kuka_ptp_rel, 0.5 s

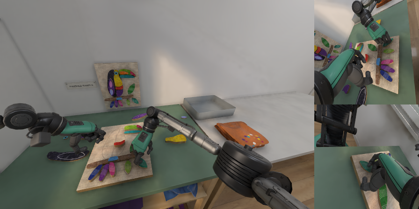R joints 77 0 -69 52 97 -97 -96, 475 77 826, -1 0 -100, -83 56 1, 22, tips 17 21 107, 17 72 108, 6 43 74, -10 41 64, -22 39 59. L joints 76 91 -64 126 95 -55 -5, 437 270 945, -1 0 -100, -77 64 1, 17, tips 17 -25 106, 17 -69 108, 6 -43 74, -10 -40 66, -21 -39 60. Torso joints 212. Base. Camera 168 3 1288, 87 4 -48, 4 -100 -1

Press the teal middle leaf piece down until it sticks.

R: PTP_REL {A1 -0.44, A2 -0.56, A3 -0.23, A4 -1.44, A5 -0.43, A6 0.41, A7 -1.12}
R: GRIP(22.5)
R: SET_index({index_x -0.9, index_y 0.4, index_z -0.5})
L: PTP_REL {A1 -0.01, A2 -0.17, A3 -0.01, A4 -0.15, A5 -0.05, A6 -0.07, A7 0.00}
L: GRIP(16.8)
